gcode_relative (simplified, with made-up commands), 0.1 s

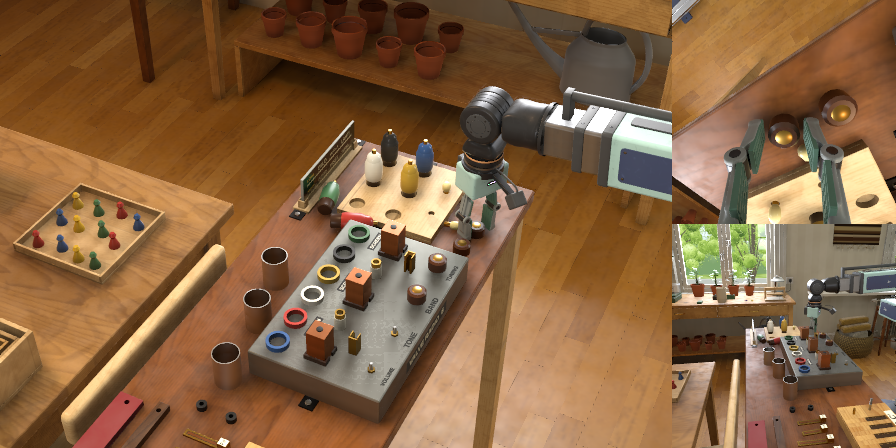R 564 -22 19, 0 0 -100, 50 87 0, 38. Base. Camera 132 1300 1204, 36 -67 -65, -89 -46 -1

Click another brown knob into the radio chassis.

G91 G1 X0.0 Y0.0 Z0.0 A-0.2 B0.0 C0.0 S38.4
